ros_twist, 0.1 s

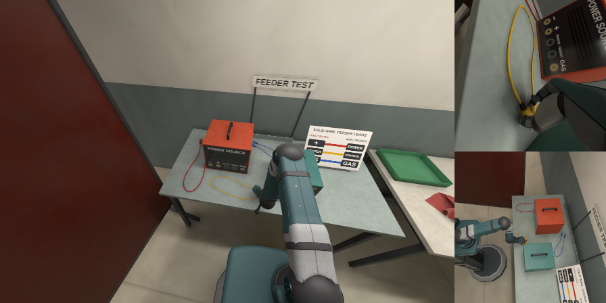R 536 65 818, 31 -35 -88, 75 66 0, 8, tips 15 31 125, 15 64 126, 6 44 68. Base. Camera 18 189 1749, 67 13 -73, 19 -98 0

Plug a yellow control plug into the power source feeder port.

twist: {linear: {x: 0.003, y: -0.017, z: -0.006}, angular: {x: -0.52, y: -0.56, z: 0.56}}
gripper: {position: 0.000}
thumb: {thumb_x: 0.000, thumb_y: 0.000, thumb_z: 0.000}
index: {index_x: 0.000, index_y: 0.000, index_z: 0.000}
middle: {middle_x: 0.000, middle_y: 0.000, middle_z: 0.000}
cmd_vel: {linear: {x: 0.000, y: 0.000}, angular: {z: 0.00}}
